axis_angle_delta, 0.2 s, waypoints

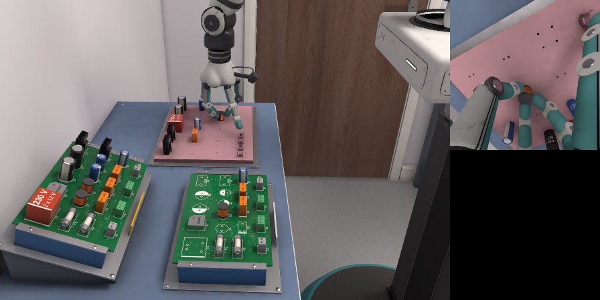R 525 -195 23, 0 0 -100, 98 17 0, 19, tips 0 -17 147, 109 -35 133, 11 14 147, -11 15 146, -113 -37 129. Base. Camera 455 846 516, 5 -86 -51, -100 -5 -1

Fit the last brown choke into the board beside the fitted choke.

position: 0.0 0.0 0.0; gripper: 0.2; thumb: 0.0 0.2 0.0; index: 0.4 -0.1 -0.4; middle: -0.2 -0.3 0.0; ring: 0.2 -0.2 0.0; little: 0.0 0.0 0.0
base: 0.0 0.0 0.0
